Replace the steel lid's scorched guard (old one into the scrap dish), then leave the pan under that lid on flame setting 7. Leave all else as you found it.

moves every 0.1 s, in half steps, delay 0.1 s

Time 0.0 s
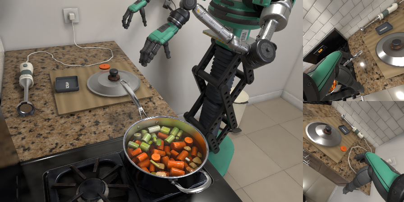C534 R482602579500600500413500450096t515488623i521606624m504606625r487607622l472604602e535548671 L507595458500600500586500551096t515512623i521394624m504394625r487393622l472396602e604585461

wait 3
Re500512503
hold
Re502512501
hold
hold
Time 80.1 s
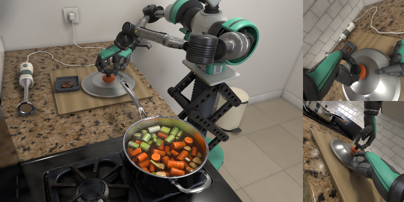C534 R465647526480589458462454420000t533578595i530610622m505540564r490537559l478537554e504604647 L456630496500600499600500504032t515477624i523430625m507430625r490457556l478458551e544574440

L501506498503592500500t503468489i498517495m499516494
Ri498497501 L501504498500590500500
L500504497500592500500
L500504497501596498500
L500504497501600498500
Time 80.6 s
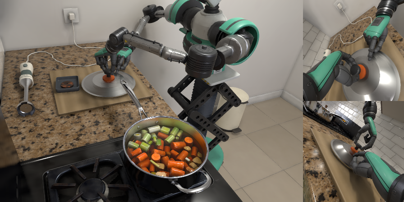C534 R465647526480589458462454420000t533578595i529610621m505540564r490537559l478537554e504604647 L456630495500600500562500422032t515477624i523430625m506430625r490457556l478458551e545585438

Ri498497501 L498504499500604500500e439516572
L498504499500604500500
L498504499501588498500t503467488e438488599
L498504499501566498500t502473491i499514496m500513495
Ri499496501 L500504500500538500500t501489498i500505499m500505499
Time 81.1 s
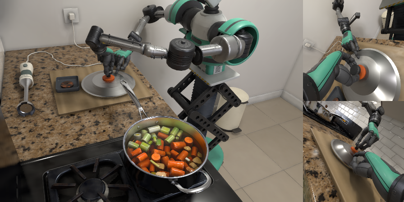C534 R465647526480589458462454420000t533578595i529611621m505540564r490537559l478537554e504604647 L456630495500600501481501402032t515477624i523430625m506430625r490457556l478458551e530588457

Lt500501500i500499500m500499500
L500502500498504499500t500501500i499498500
Lt500501500i499498500m500498500
Ri499496501 Lt500501500i500498500m500498500
L498502499500496500500t500503500i500497500m500496500
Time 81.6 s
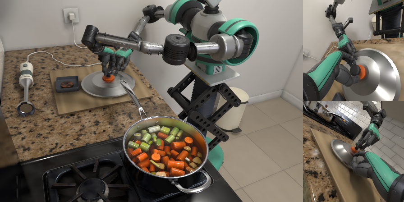C534 R465647526480589458462454420000t533578595i528610621m505540564r490537559l478537554e504604647 L456631495500600500469501405037t515480624i522428625m506428625r490457556l478458551e526587465

Ri499495502 L498500499499466502500t500506500i501495500m500494500r500502504l500501504
Ri499494502 L501498498499432502500t500504500m500496500l500501503e550504401
L504496498500406500500r500502506l501502506
L503496500501394498500l501501503
L500496503502394501500r500500504l500500503e564474423
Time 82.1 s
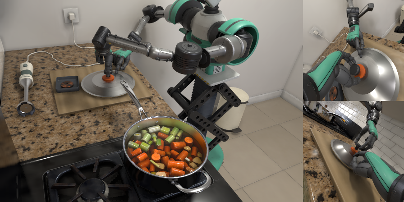C534 R465647526480589458462454420000t533578595i528609621m505540564r490537559l478537554e504604647 L456631495501600499523499403047t515485624i523423625m506422625r490459561l478460556e535588449

Ri501496502 L499496504502400501500t500499500r500500502l500500502
L500496503502404501500r500500502l501501502
Ri501494502 L502498501502408501500r500500502l501500501
Ri500495502 L500498500502410501500l501500501e510440503
L499500502500408500500e491464516
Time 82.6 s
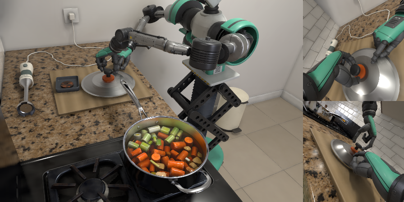C534 R465647526480589458462454420000t533578595i529610621m505540564r490537559l478537554e504604647 L456630496500600500587500450046t515484624i524423625m506422625r490459565l479461559e547577437

L499498502500406500500
L497500500500402500500
L497500500498394499500
L497500500498388499500e443482577
L498500499497388500500
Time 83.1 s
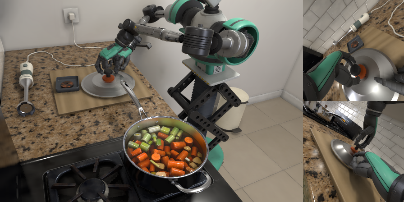C534 R465647526480589458462454420000t533578595i529610621m505540564r490537559l478537554e504604647 L456630496500600501589500546046t515484624i524423625m506422625r490459566l479461559e540570445

L500500500498388499500
L502500501500388497500t500499500i500501500e449508598
L500498503500388497500t500495500i500502500m500502500
L500498503498388499500t500499500i500501500m501500500e459556596
L503504503500396497500t500495500i500505500m500505500e468554594
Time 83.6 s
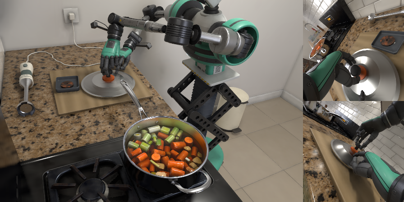C534 R465647526480589458462454420000t533578595i529610621m505540564r490537559l478537554e504604647 L455629495499600500506500600043t515482624i524424625m506423625r490459566l479461559e527571469

L504508498501406496500m500510500e482514605
L503500500498436499500t500496500i500505500m500506500e493494586
L499494502499472502500t500501500i500505500m500504500
L500498500i500502500m500499500
Lt502483496i499507498m500509497r500500499l500500499
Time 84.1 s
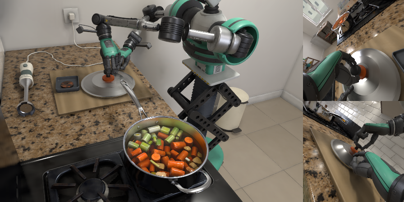C534 R465647526480589458462454420000t533578595i529610621m505540564r490537559l478537554e504604647 L456630495500600499449500586036t514480624i524429626m506429626r490459566l479461559e522577490

Lt504466490i498514496m499516494r500500497l500500497
L500500500500516500500t503469490
Ri499494502 L500500500500540500500t503469490i498514496r500500497l501499497e505488447
L501500498501566498500i499515496r500500497e509500418
L500500500501588498500l501499498e516506404
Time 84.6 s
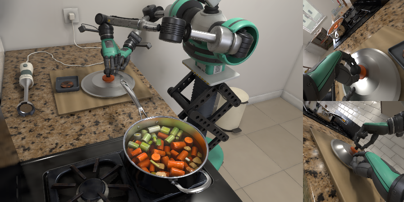C534 R465647526480589458462454420000t533578595i529610621m505540564r490537559l478537554e504604647 L456630495500600500468501595031t515477624i523430625m505430625r490459562l479460556e523575485

L500498500502600501500t502468489i498516495m500516494r500500497l500500498
L500498500502604501500t503465487i498518495m500518493l500500498e537470406
L500500500500606500500t503462485i498519494m500519492r500499497l500500498
Ri499495501 L502500501500606500500l500499498
L502500501502604501500t503463486m500518493r500499498
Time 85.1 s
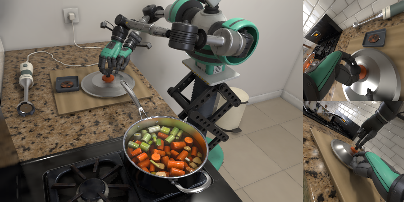C534 R465647526480589458462454420000t533578595i529610622m505540564r490537559l478537554e504604647 L455630495500600500550500587031t515477624i524430625m505431625r490459558l479460553e530572460

L502500501503604500500t503465487i497518495r500499498l500499499
Ri500494502 L502500501501606498500t503466488i497517495m500517494l500499499
L502500501500606500500t503468489i498516496m500516494r500499499e545524444
L502500501502602501500t502469489
L502500501503596500500t502470490i498515496m501515494
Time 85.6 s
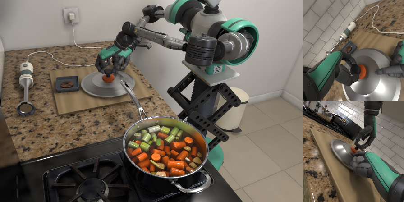C534 R465647526480589458462454420000t533578595i529609621m505540564r490537559l478537554e504604647 L456630496500600499600500497031t515477624i524430625m505430625r490458556l478458551e543576440

L502500501501592498500t502472491m501515495
L502498501501592498500i498514496m500514495
L500498500503592500500t502473491e479536516
L500498500503598500500t502473492
Ri498495502 L500498500500604500500
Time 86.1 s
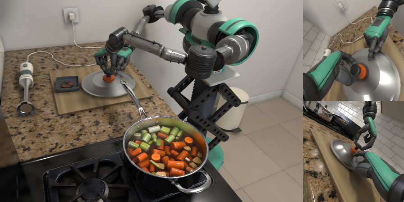C534 R465647526480589458462454420000t533578595i529608621m505540564r490537559l478537554e504604647 L456630495500600500563500422031t514477624i524430625m506430625r490457556l478458551e545585437

L500498500500606500500
Ri498496502 L500498500500604500500e433494595
L500498500502586501500
L500498500500564500500t502478494i499511497m500511496
L502498501499536502500t501492499i499503499m500504499
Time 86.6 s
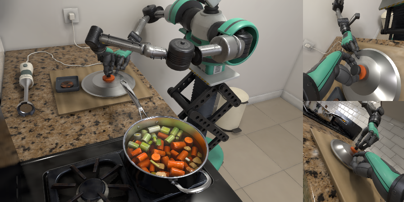C534 R465647526480589458462453420000t533578595i529609622m505540564r490537559l478537554e504604647 L456630495500600501480501402032t514477624i524430625m506430625r490457556l478458551e530588457

Ri499496501 L502498501497514500500t500501500i500499500m500499500
L501498498i500498500m500498500
Lt500501500i500498500m500498500
Ri499497501 Lt500501500i500497500m500498500
Lt500502500i500497500m500497500
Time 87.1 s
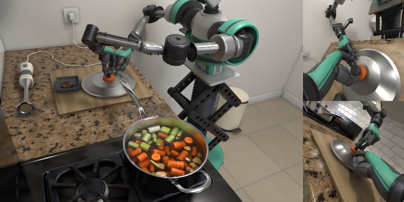C534 R465647526480589458462454420000t533578595i528609621m505540564r490537559l478537554e504604647 L456630496500600500469501405037t514480625i524429625m506428626r490457556l478458551e526587465

Lt500502499i500499500
L498500499500494500500t500503500i500498500m500497500r500500501l500500501
L498500499500462500500t501503500i500496500m500496500r500500503l500502504e526502441
L500500500500428500500r500503505l501503504
Ri500496502 L503500497500404500500r500502506l501501503
L501500498500394500500r500500504l500500502e574490403
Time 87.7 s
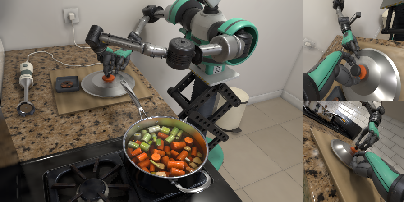C534 R465647526480589458462454420000t533578595i528610621m505540564r490537559l478537554e504604647 L456630496501600499496499400047t515485624i524423625m506422626r490459559l478460554e531588454

L502500501502394501500r500500504l500500502
L500498503502400501500t500499500r500500502
L500500503502406501500r500500502l500500502
L499500502500408500500r500500502e519444490
Ri500496501 L500500500500408500500l500500502
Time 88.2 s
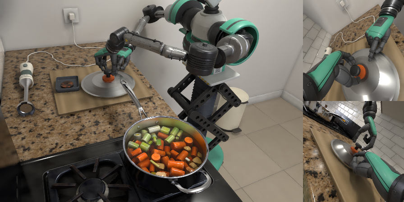C534 R465647526480589458462454420000t533578595i528611621m505540564r490537559l478537554e504604647 L456630496500600500578500437047t515484624i524422625m506422626r490459565l478460557e546581437

L500500500500406500500l501500501e491462516
L499500502500404500500l501501501
Ri500495502 L497500500499398502500
L499500502499392502500e450480562
L498498499500388500500
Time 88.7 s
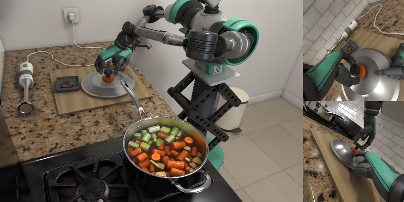C534 R465647526480589458462454420000t533578595i529611621m505540564r490537559l478537554e504604647 L456630496500600500598500521047t515484624i524422625m506422626r490460566l479461559e542571442

L498500499498386499500e442496587
L500498500498386499500
L502500501500388497500t500498500i500502500m500503500e449514598
L502502501500388497500t501493499i500503500m500504499r500500499e453540596
L500500503500390497500t500499500i500501500m500502500r499500500
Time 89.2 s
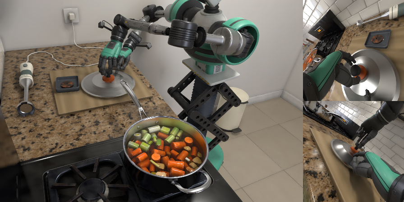C534 R465647526480589458462454420000t533578595i529610621m505540564r490537559l478537554e504604647 L455630495499600500532500595046t515484624i524423625m506422626r490460566l479461559e529571464

L503506503501398496500t500496500i500505500m501505500e473532600
L504504501500412497500e482506605
L504498501498444499500t500496500i500505500m500505500
L502496501500478500500t500501500i500505500m499500500
Lt501489498i499506499m499507498r500500499
